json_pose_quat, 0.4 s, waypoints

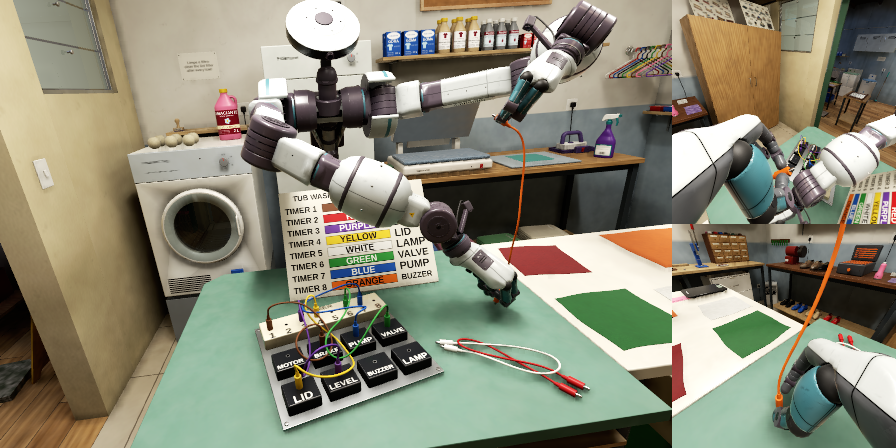R 711 322 35, -34 35 -88, 86 48 -14, 12, tips 21 35 153, 23 81 155, 9 55 92. L 699 299 442, -27 -48 -83, -87 50 -1, 0, tips 24 -43 133, 28 -69 136, 9 -56 78. Base. Camera 1442 -127 536, -93 8 -35, 11 99 -7
{"right": {"position": [0.711, 0.322, 0.035], "rotation": [0.242, -0.505, -0.826, -0.063], "gripper": 0.012, "thumb": [0.021, 0.035, 0.153], "index": [0.023, 0.081, 0.155], "middle": [0.009, 0.055, 0.092]}, "left": {"position": [0.699, 0.299, 0.442], "rotation": [0.249, 0.477, -0.829, 0.149], "gripper": 0.000, "thumb": [0.024, -0.043, 0.133], "index": [0.028, -0.069, 0.136], "middle": [0.009, -0.056, 0.078]}, "base": [0.000, 0.000, 0.000]}

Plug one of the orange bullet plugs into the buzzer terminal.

{"right": {"position": [0.709, 0.328, 0.034], "rotation": [0.244, -0.504, -0.826, -0.067], "gripper": 0.003, "thumb": [0.021, 0.042, 0.153], "index": [0.024, 0.073, 0.155]}, "left": {"thumb": [0.025, -0.051, 0.130], "index": [0.029, -0.061, 0.132]}}
